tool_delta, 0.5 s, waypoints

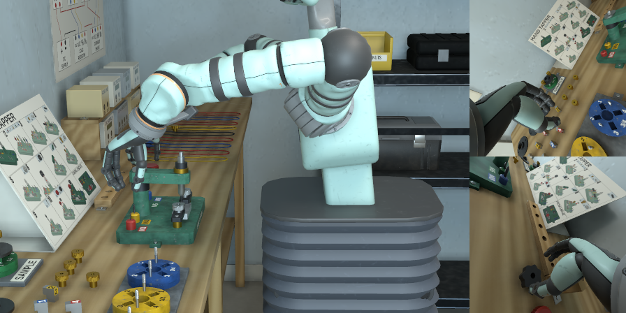R -256 560 2100, 0 100 0, -81 0 -59, 56, tips 13 5 104, 20 74 106, 6 74 105. L -195 398 1321, 0 100 0, 92 0 -40, 19, tips 13 -24 105, 20 -55 105, 5 -55 105. Base. Camera 617, 0 26 97, 100 1 0

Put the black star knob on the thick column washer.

R499495532500500500501t500500500i500500500m500500500 L500500500500500500501t500501500i500500500m500500500 B500500500
